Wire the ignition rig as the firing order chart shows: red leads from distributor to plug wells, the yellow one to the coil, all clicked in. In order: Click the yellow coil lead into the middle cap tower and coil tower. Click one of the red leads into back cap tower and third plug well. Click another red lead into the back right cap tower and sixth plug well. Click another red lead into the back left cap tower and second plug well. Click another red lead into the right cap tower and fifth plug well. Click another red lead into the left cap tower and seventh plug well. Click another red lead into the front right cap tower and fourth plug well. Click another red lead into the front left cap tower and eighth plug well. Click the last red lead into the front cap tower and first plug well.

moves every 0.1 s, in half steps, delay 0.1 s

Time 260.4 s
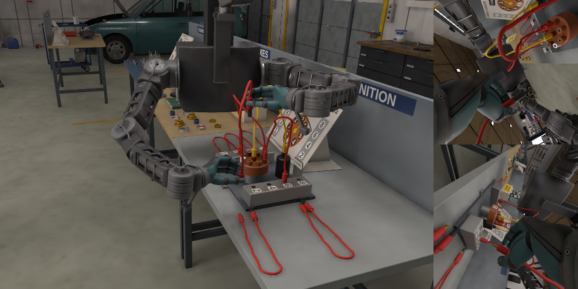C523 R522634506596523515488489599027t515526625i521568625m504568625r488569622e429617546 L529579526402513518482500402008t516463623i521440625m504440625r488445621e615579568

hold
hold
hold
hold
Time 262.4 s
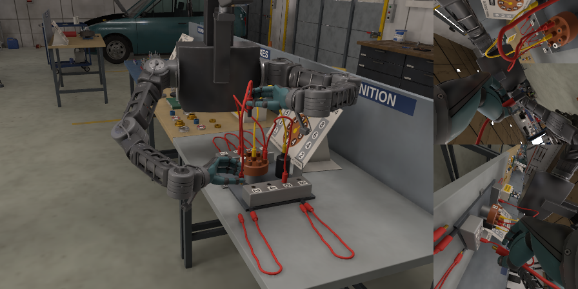C523 R522634506596523515488489599027t515526625i521568625m504568625r488569622e429617546 L529579526402513518482500402008t516463623i522440625m504440625r488445621e615579568

hold
hold
hold
hold
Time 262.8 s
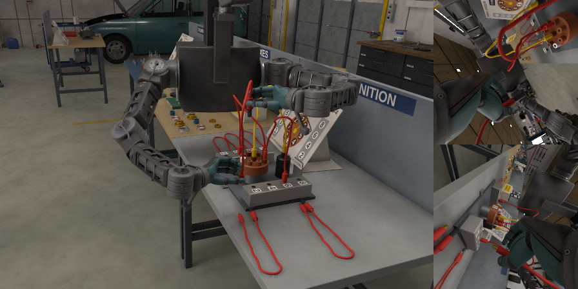C523 R522634506596523515488489599027t515526625i521568625m504568625r488569622e429617546 L529579526402513518482500402008t516463623i522440625m504440625r488445621e615579568

hold
hold
hold
hold
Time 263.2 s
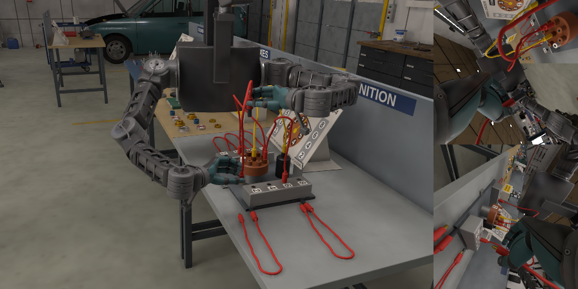C523 R522634506596523515488489599027t515526625i521568625m504568625r488569622e429617546 L529579526402513518482500402008t516463623i522440625m504440625r488445621e615579568

hold
hold
hold
hold
hold
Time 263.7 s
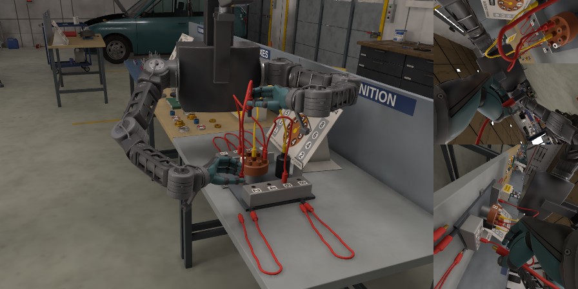C523 R522634506596523515488489599027t515526625i521568625m504568625r488569622e429617546 L529579526402513518482500402008t516463623i522440625m504440625r488445621e615579568

hold
hold
hold
hold
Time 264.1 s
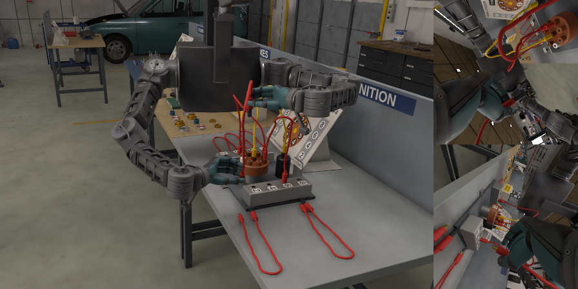C523 R522634506596523515488489599027t515526625i521568625m504568625r488569622e429617546 L529579526402513518482500402008t516463623i522440625m504440625r488445621e615579568

hold
hold
hold
hold
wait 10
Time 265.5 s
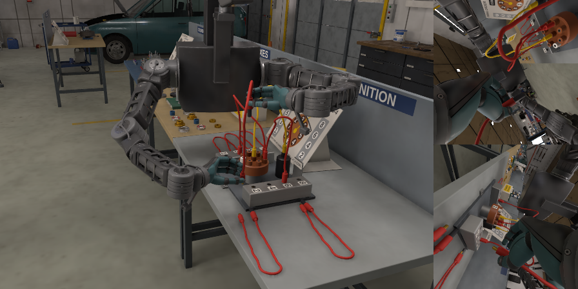C523 R522634506596523515488489599027t515526625i521568625m504568625r488569622e429617546 L529579526402513518482500402008t516463623i522440625m504440625r488445621e615579568

hold
hold
hold
hold
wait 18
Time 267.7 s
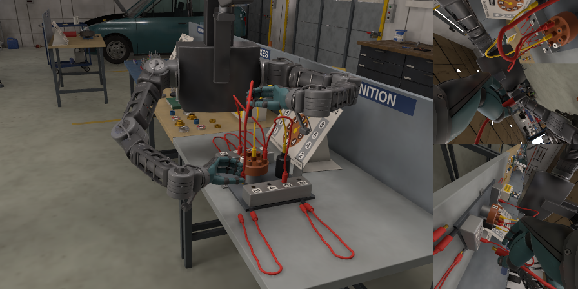C523 R522634506596523515488489599027t515526625i521568625m504568625r488569622e429617546 L529579526402513518482500402008t516463623i522440625m504440625r488445621e615579568

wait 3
R504500499
R508500499
R510500499
R511500501
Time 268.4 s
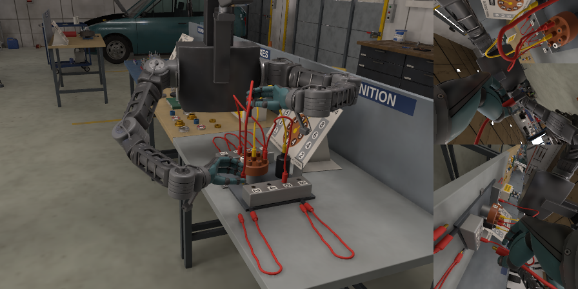C523 R523634506596522515488489599027t515526625i521568625m504568625r488569622e430617545 L529579526402513518482500402008t516463623i522440625m504440625r488445621e615579568

R506500500
hold
hold
hold
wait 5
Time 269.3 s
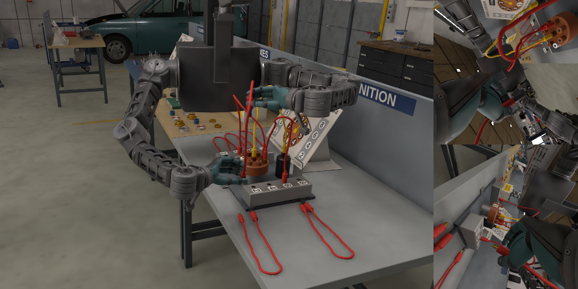C523 R524634506596523515488489599027t515526625i521568625m504568625r488569622e431617545 L529579526402513518482500402008t516463623i522440625m504440625r488445621e615579568

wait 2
Rt500504500i500498500m500498500r500497500
Rt500506500i500496500m500495500r500494500
Rt500506500i500496500
Rt500505500i500496500m500495500r500494500
Rt500505500i500496500m500495500r500494500
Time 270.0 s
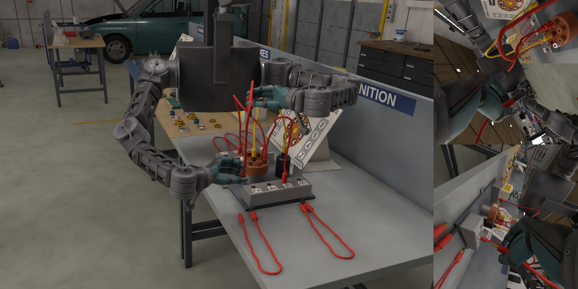C523 R524634506596523515488489599016t515532625i521564625m504563625r488563622e431617545 L529579526402513518482500402008t516463623i522440625m504440625r488445621e615579568

Rt500505500i500496500m500495500r500494500
Rt500500499i501500500m500495500r500494500
Rt500503499i500499500m500499500
Rt501512496i500494498m500498498
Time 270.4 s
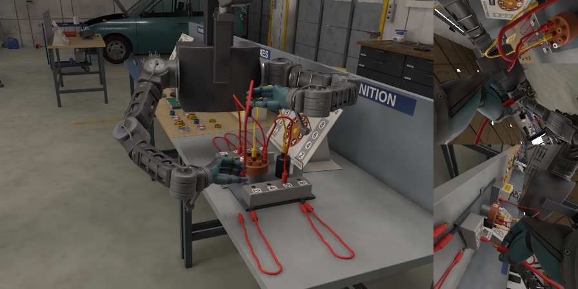C523 R524634506596523515488489599013t515533625i521563626m504559626r488555622e431617545 L529579526402513518482500402008t516463623i522440625m504440625r488445621e615579568

Rt502521493i499489496m500496497
Rt503524491i499486495m501493497
hold
Rt503521492
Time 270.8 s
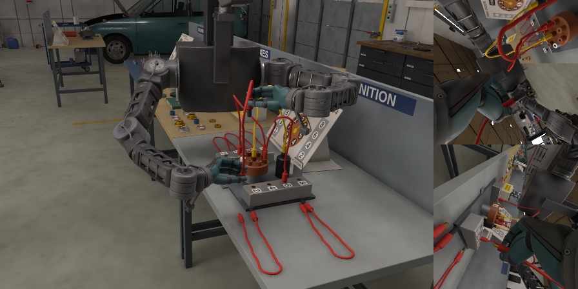C523 R524634506596523515488489599009t515537624i521562625m504560625r488555622e431617545 L529579526402513518482500402008t516463623i522440625m504440625r488445621e615579568

Rm500493497
hold
hold
hold
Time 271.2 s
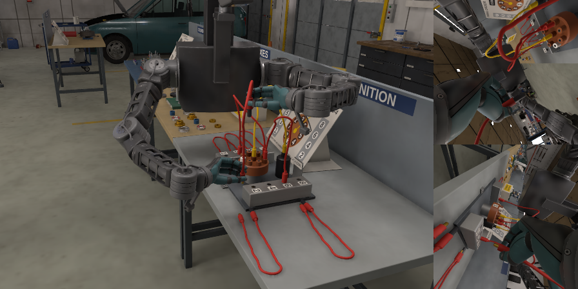C523 R524634506596523515488489599009t515537624i521562625m504559625r488555622e431617545 L529579526402513518482500402008t516463623i522440625m504440625r488445621e615579568

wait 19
Rt502520492i500486495
hold
hold
hold
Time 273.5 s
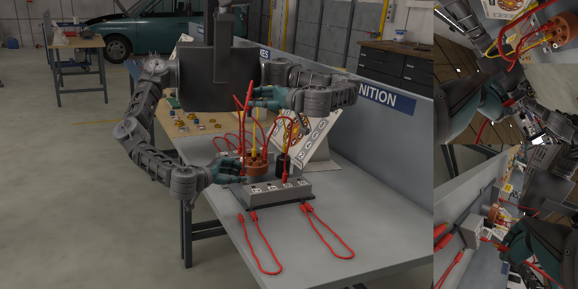C523 R524634506596522515488489599009t515537624i522562625m504559625r488555622e431617545 L529579526402513518482500402008t516463623i522440625m504440625r488445621e615579568

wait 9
Rm501492496
hold
hold
hold
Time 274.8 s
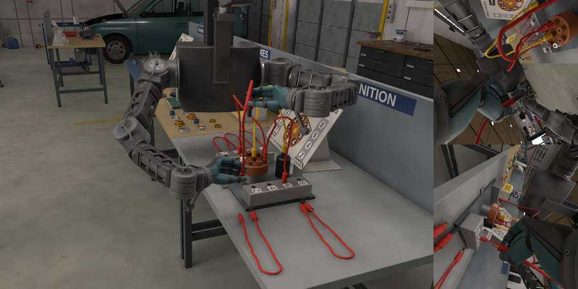C523 R524634506596523515488489599009t515537624i522562625m505559625r488555622e431617545 L529579526402513518482500402008t516463623i522440625m504440625r488445621e615579568

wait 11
Rt503520493i498486495
hold
hold
hold
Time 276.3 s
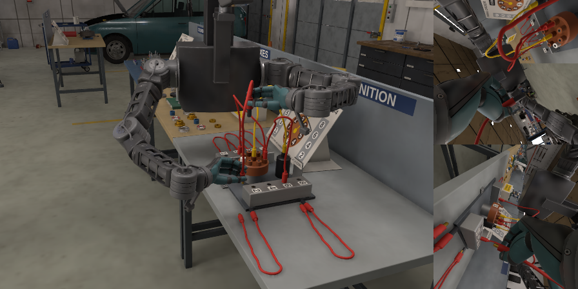C523 R524634506596523515488489599009t515536624i521562625m505559625r488555622e431617545 L529579526402513518482500402008t516463623i522440625m504440625r488445621e615579568

hold
hold
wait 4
R485488513503500501500 L496496499
R469476529 L491496499498500501500
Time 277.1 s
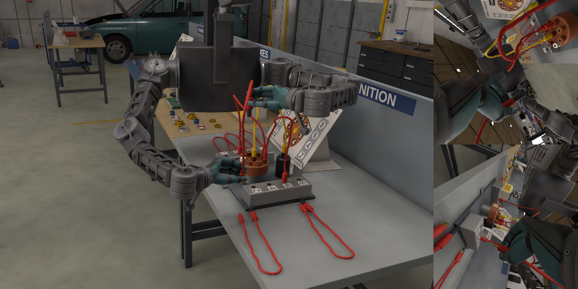C523 R523634506596523515488489599009t515536624i521562625m505559625r488555622e429617546 L529579526402513518482500402008t516463623i522440625m504440625r488445621e615579568

R459464554504506507500 L489506497
R458458572506510511500 L491522497499502503500
R467456593507514515500 L494544494499502504500
R478458606505516515500 L498562492497502505500
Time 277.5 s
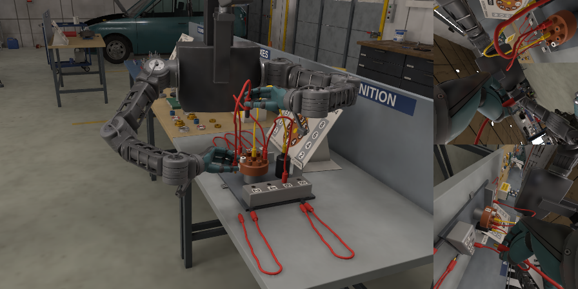C523 R516626518596528511493485599009t515536624i520562625m505559625r488555622e410618553 L527582526402511519481499402008t516463623i522440625m504440625r488445621e614581567

R492464618504518513500 L502580493499500504500
R504472621501518510500 L504590494499500504500
R518482620497518505500 L509600495
R530490618494520500500t501520492i500485495m500494498 L513604496499502503500e492540501
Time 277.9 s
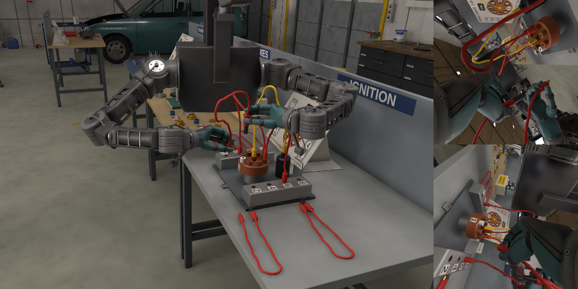C523 R515620540593536499508484598009t516536624i520562625m505558624r488555622e394615563 L528598525402508519481498402008t516463623i522440625m504440625r488445621e613589567

R544502614490520495500 L516608499e496536506
R553512611489520491500 L518608505501500502500
R565522601486520488500 L522604510
R572528592485518486500 L523596513
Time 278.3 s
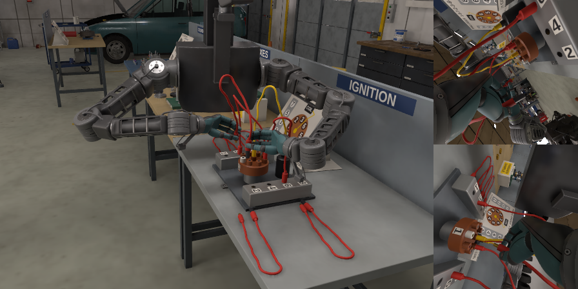C523 R523621563593533483522490597009t516536624i521562625m504559625r488555622e390617568 L531620525402507519481498402008t515463623i522440625m504440625r488444622e612598568

R577536574486516483500 L525580517502500499500
R574540554489512485500 L523564520
R564540536492508490500e552532479 L519544519
R551532521t502523491i499486496e544522481 L514528517
